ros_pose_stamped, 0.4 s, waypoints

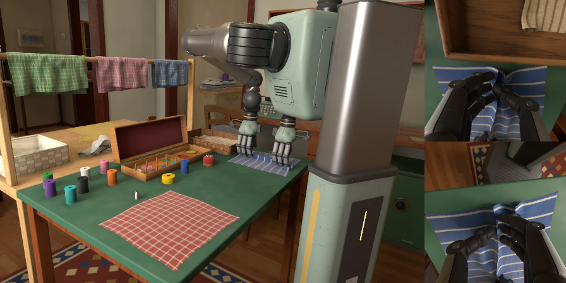R 254 -68 16, -2 2 -100, -51 86 3, 8, tips 0 -9 140, 23 13 144, 0 17 145, -23 14 144. L 396 16 17, -1 1 -100, 51 -86 -2, 0, tips 0 6 142, 23 -11 145, 0 -12 145, -23 -6 145. Base. Camera -609 633 389, 88 -39 -27, -40 -92 4
right_pose: {position: {x: 0.2540, y: -0.0680, z: 0.0158}, orientation: {x: 0.265, y: -0.964, z: -0.012, w: 0.008}}
right_gripper: {position: 0.0080}
right_thumb: {thumb_x: 0.0000, thumb_y: -0.0091, thumb_z: 0.1400}
right_index: {index_x: 0.0230, index_y: 0.0135, index_z: 0.1444}
right_middle: {middle_x: 0.0000, middle_y: 0.0166, middle_z: 0.1449}
right_ring: {ring_x: -0.0230, ring_y: 0.0141, ring_z: 0.1440}
left_pose: {position: {x: 0.3956, y: 0.0161, z: 0.0165}, orientation: {x: -0.964, y: -0.264, z: 0.005, w: 0.009}}
left_gripper: {position: 0.0002}
left_thumb: {thumb_x: 0.0000, thumb_y: 0.0055, thumb_z: 0.1424}
left_index: {index_x: 0.0230, index_y: -0.0106, index_z: 0.1448}
left_middle: {middle_x: 0.0000, middle_y: -0.0124, middle_z: 0.1455}
left_ring: {ring_x: -0.0230, ring_y: -0.0057, ring_z: 0.1447}
base: {forward: 0.0000, left: 0.0000, turn_left: 0.000}

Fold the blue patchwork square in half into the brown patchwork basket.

right_pose: {position: {x: 0.2546, y: -0.0700, z: 0.0139}, orientation: {x: 0.265, y: -0.964, z: -0.010, w: 0.008}}
right_gripper: {position: 0.0068}
right_thumb: {thumb_x: 0.0000, thumb_y: -0.0122, thumb_z: 0.1430}
right_index: {index_x: 0.0230, index_y: 0.0129, index_z: 0.1456}
right_middle: {middle_x: 0.0000, middle_y: 0.0129, middle_z: 0.1456}
right_ring: {ring_x: -0.0230, ring_y: 0.0137, ring_z: 0.1457}
left_pose: {position: {x: 0.3959, y: 0.0154, z: 0.0134}, orientation: {x: -0.964, y: -0.264, z: 0.005, w: 0.008}}
left_gripper: {position: 0.0000}
left_thumb: {thumb_x: 0.0000, thumb_y: 0.0010, thumb_z: 0.1404}
left_index: {index_x: 0.0230, index_y: -0.0101, index_z: 0.1444}
left_middle: {middle_x: 0.0000, middle_y: -0.0069, middle_z: 0.1445}
left_ring: {ring_x: -0.0230, ring_y: -0.0047, ring_z: 0.1440}
